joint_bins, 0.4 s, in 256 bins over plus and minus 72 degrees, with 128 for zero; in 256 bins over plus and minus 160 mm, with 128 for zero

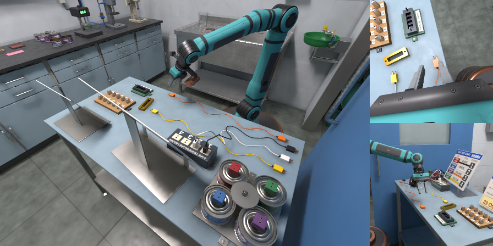R joints 14 -9 113 -30 63 -108, 573 -231 106, 15 -50 -85, -96 -27 -1, 35. Base. Camera 1059 502 584, -45 -59 -67, -78 63 -2

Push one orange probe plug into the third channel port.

129 128 132 125 123 131 80 128 128 128
